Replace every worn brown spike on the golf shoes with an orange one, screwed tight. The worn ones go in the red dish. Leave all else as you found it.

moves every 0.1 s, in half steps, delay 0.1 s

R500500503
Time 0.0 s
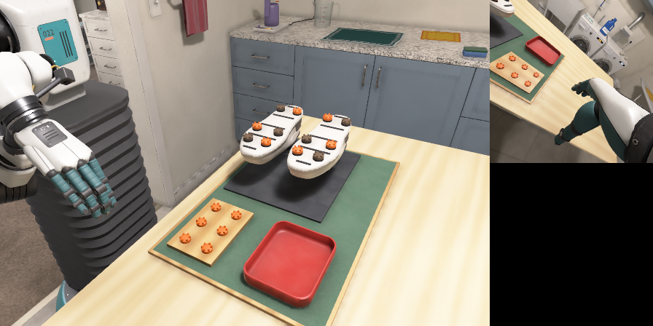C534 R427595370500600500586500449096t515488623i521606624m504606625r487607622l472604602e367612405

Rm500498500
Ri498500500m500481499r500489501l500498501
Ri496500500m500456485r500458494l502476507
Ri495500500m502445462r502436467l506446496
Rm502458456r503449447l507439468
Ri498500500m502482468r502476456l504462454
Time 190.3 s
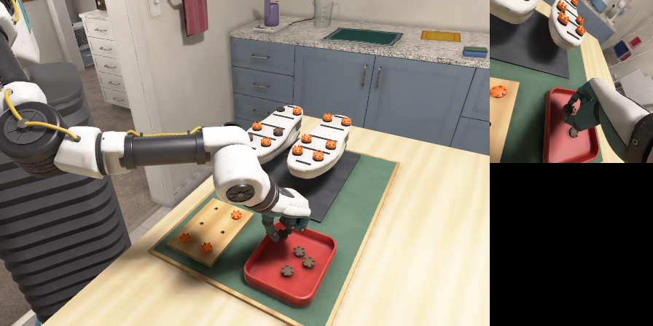C534 R514634379500600500585500553009t515531624i516564626m507545562r490543556l478542551e417572373

R498538501
R498526501
R498514501
hold
R498502501
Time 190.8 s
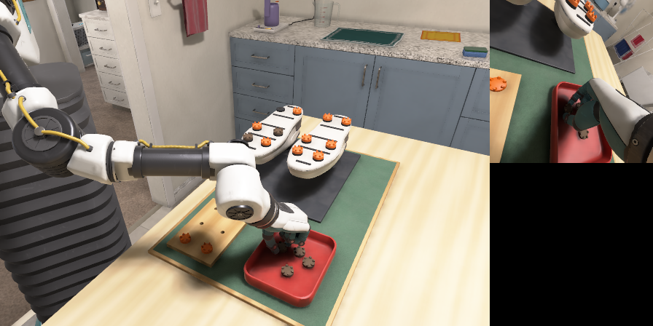C534 R514641379500600500585500553009t515530624i516564626m507545562r490543556l478542551e418574377

hold
Rt503514496
hold
Rt501507499i500492498
Rt499500500i500500501
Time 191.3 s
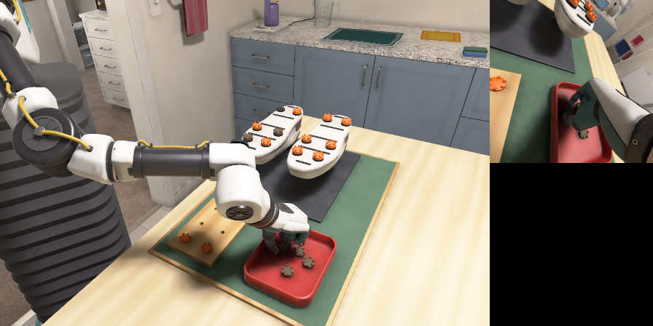C534 R514641379500600500585500553009t516530624i516564626m507545562r490543556l478542551e418574377

Rt499498500i500502500
Rt500496500i501504500
R498500501t500494500i500506499m500500502r500499502l500499501
R500494503m500499506r500500504l501497503
R500482503500506500500t500498500m500500507r500499505l501498505
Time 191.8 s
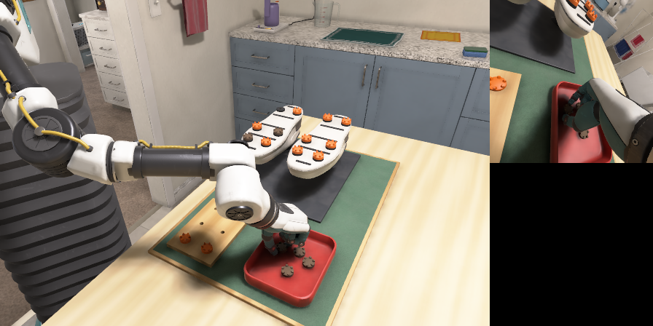C534 R514640379500600500585500553017t515525625i516569626m507545563r490542557l478541551e418574377

R498466501499516498500i499500500m500500506r501497505
R493452504499528498500m499500506r500497504
R482442516500536500500m499499505r500498503l500501503
R468450536500538500500m500500502r500500502
R452470555500536500500m500500501r500500502l500500502
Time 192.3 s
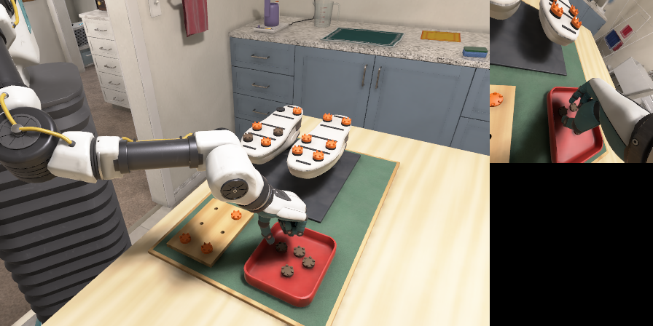C534 R512630380500600499594500535018t515524625i515571626m506544573r490539564l478540557e409567365

R440488568501534502500m500500501l500500501
R434498576503536500500r500501502
R432502578503540500500r500501501l501500501
R436508572502542499500
R448512559500540500500
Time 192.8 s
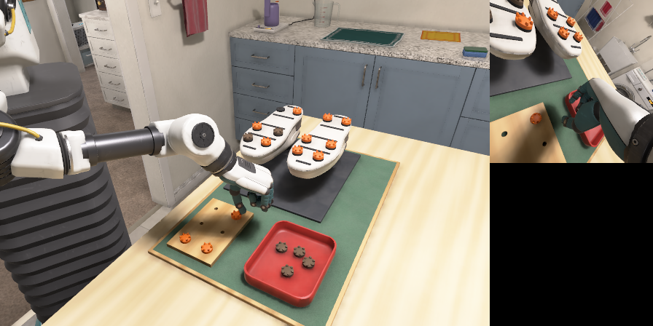C534 R496627397500600500600500504018t515524625i515570626m506543574r490540566l479540559e398570362

R465522539500536500500l500499501
R482530521500528500500
R492528509498516501500
R498518504
R500508503
